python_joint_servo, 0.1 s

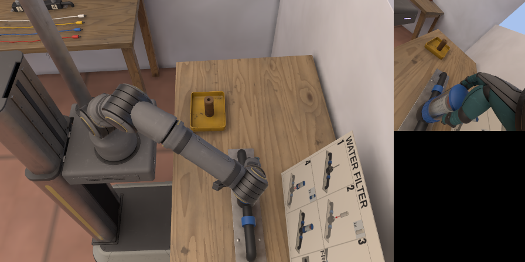R joints 49 36 19 83 26 74 -115, 464 -167 175, 1 0 -100, 31 95 0, 60, tips 13 3 105, 18 76 106, 3 76 105. Torso joints 562. Base. Camera 364 -583 1053, -4 55 -83, 100 -2 -6
arm.servo_j([0.849, 0.636, 0.326, 1.442, 0.451, 1.290, -1.999])
arm.gripper.move(0.060)
arm.move_thumb(0.013, 0.003, 0.105)
arm.move_index(0.018, 0.076, 0.106)
arm.move_middle(0.003, 0.076, 0.105)
torso.move(0.562)
base.move(0.000, 0.000, 0.000)

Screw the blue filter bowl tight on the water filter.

arm.servo_j([0.742, 0.855, 0.370, 1.093, 0.189, 1.677, -2.320])
